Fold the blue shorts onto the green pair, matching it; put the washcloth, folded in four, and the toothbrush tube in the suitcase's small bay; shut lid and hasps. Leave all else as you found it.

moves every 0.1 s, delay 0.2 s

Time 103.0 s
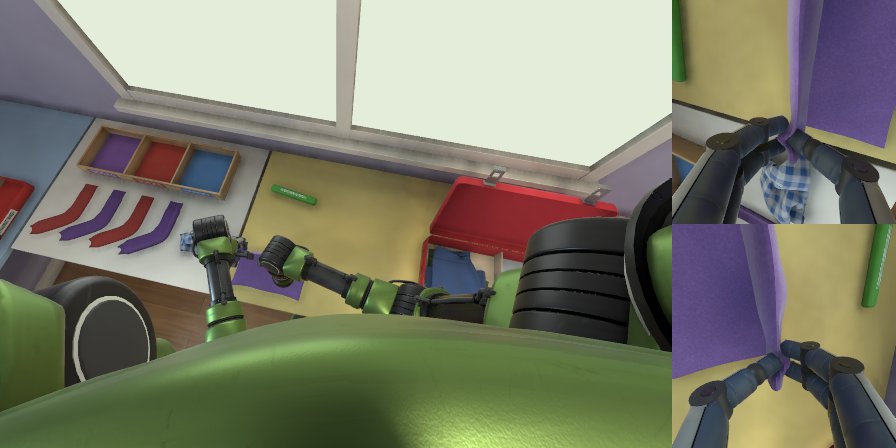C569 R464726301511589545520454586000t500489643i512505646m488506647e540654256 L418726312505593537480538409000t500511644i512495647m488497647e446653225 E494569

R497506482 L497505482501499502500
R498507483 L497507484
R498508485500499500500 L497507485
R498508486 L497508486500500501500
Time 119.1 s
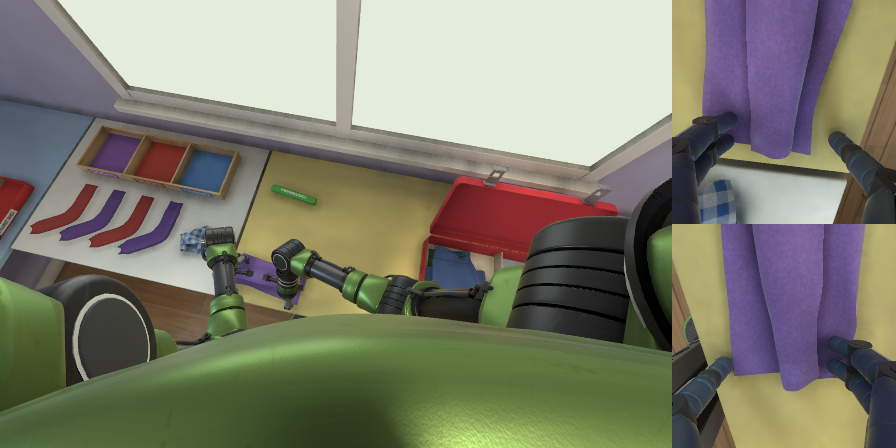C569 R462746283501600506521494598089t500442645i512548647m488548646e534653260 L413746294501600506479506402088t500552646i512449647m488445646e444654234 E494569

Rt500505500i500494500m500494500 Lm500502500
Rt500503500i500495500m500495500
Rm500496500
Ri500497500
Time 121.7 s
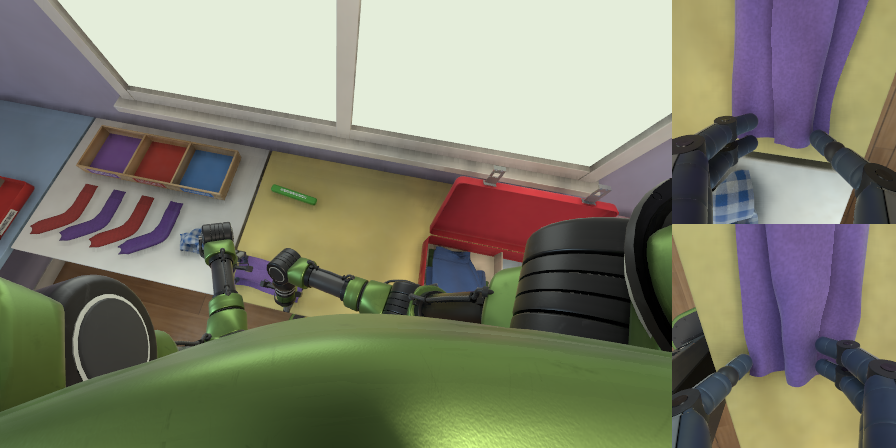C569 R462745280503599515521485597059t500461646i512537647m488537646e536653257 L414742298503599510479511403048t500533645i512468647m488468647e444654233 E494569

R501495499 L501505500
R501495500499500501500 L501505500
R501496501499500501500 L501504500
R501496501 L501503499
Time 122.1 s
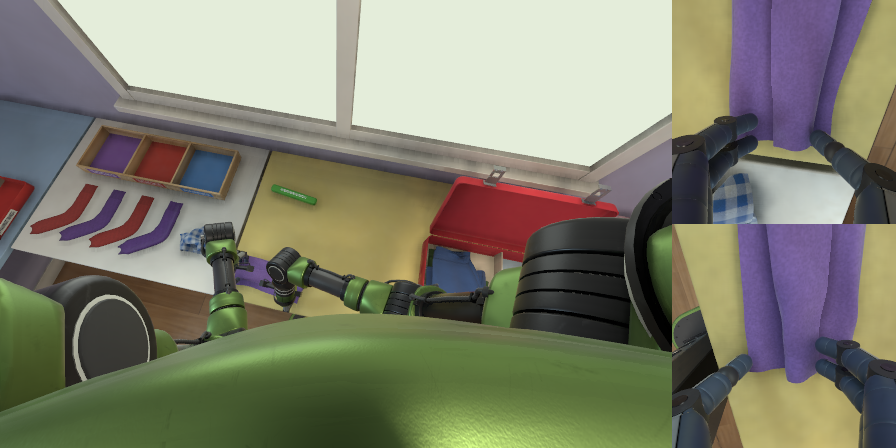C569 R461743280503599514521485597059t500461646i512537647m488537646e537653257 L414744298502600509479509403048t500533645i512468647m488468647e443654234 E494569

R502497502498500500500 L501502499
R502497504498500500500 L500502499
R502498505498500500500 L500502499
R502498505 L501502499
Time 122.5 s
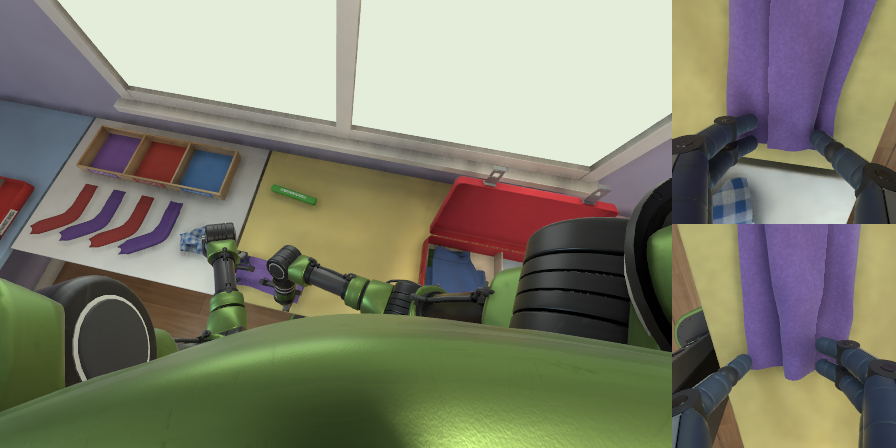C569 R462742281503599513521487597059t500461646i512537647m488537646e537653257 L414745298502600509479509403048t500533645i512468647m488468647e443654235 E494569

R501498503499500501500
R501499502 L501501499500500500500t500501500
hold
hold
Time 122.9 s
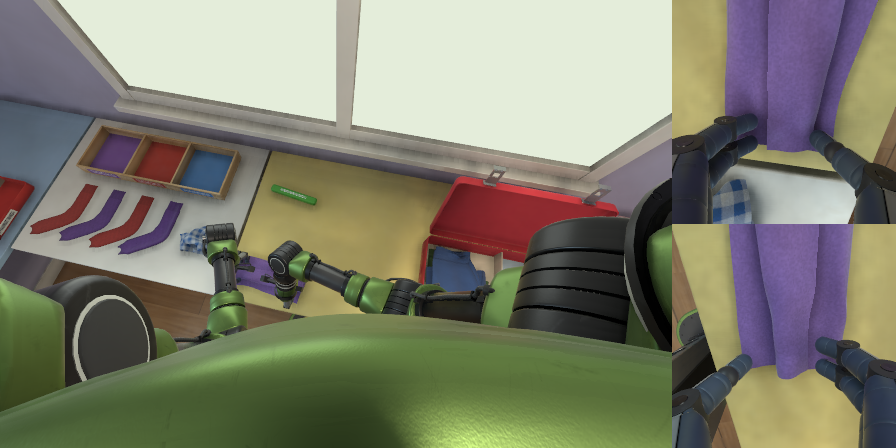C569 R462742282503599511521489597059t500461646i512537647m488537646e537653258 L414746298502600509479509403048t500533645i512467647m488468647e443654235 E494569

hold
Lt500506501i500496500m500496500
L501500500500500500500t500516500i500488500m500487500
L501500501499500500500t500520500i500486500m500486500
L501501501t500520500m500486500
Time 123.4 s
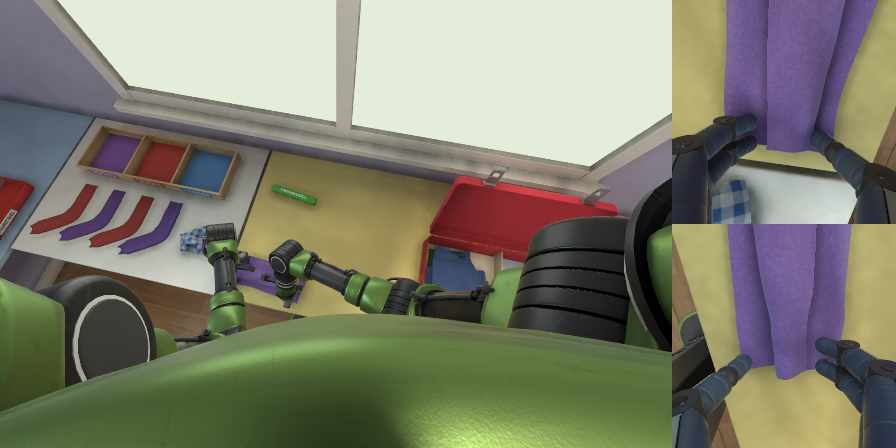C569 R462742283502599510521490597059t500461646i512537647m488537646e537653258 L414746298502600509479509403051t500534645i512466647m488466647e443654235 E494569

L501501502t500515499m500493500
L501501502499500500500i500498500m500498500
L502501503t500504500i500501500
L502500503t500492501i500504500m500504500
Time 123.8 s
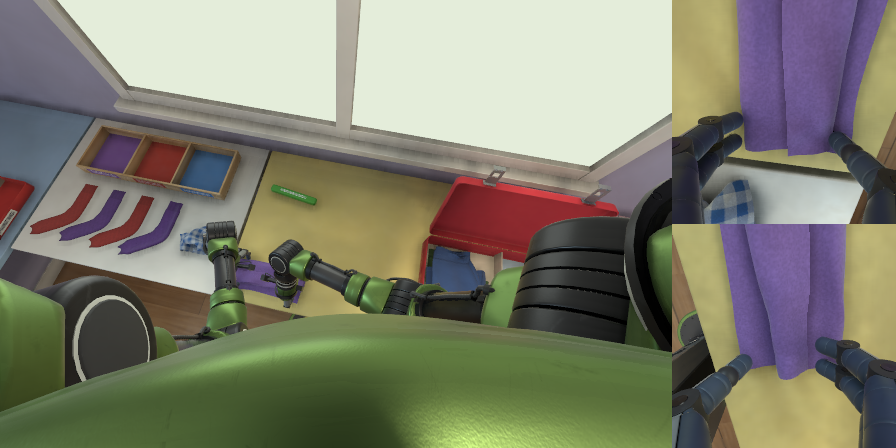C569 R462742283502599510521490597059t500461646i512537647m488537646e536653258 L414746299501600507479508403083t500553645i512454647m488452647e442654237 E494569

L502500503500500500500t500484501i500509500m500509500
L502500503t500477499i500513499m500513499
L501500504i500511499m500511499
L501500504500500500500t500488499i500509499m500509499
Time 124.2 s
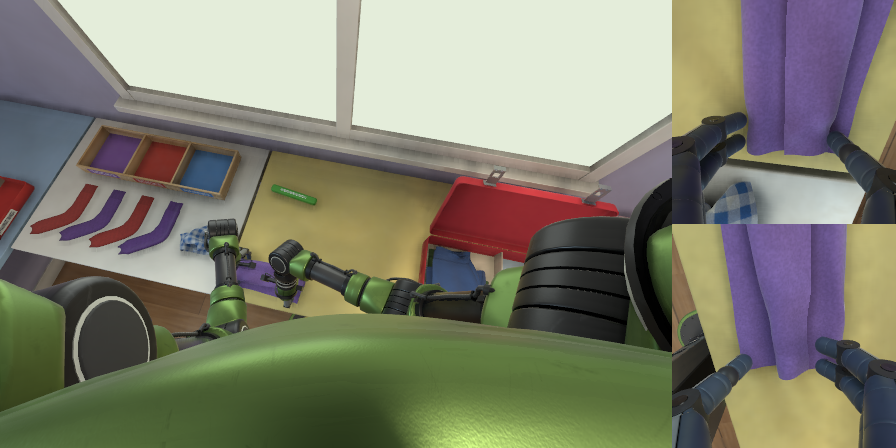C569 R462742283502599510521489597059t500461646i512537647m488537646e537653258 L414746300501600506479506402071t500546646i512459647m488458647e442655238 E494569

Lt500493500i500507500m500508500
Lt500497500
Li500504500
Lt500499500i500503500m500502500
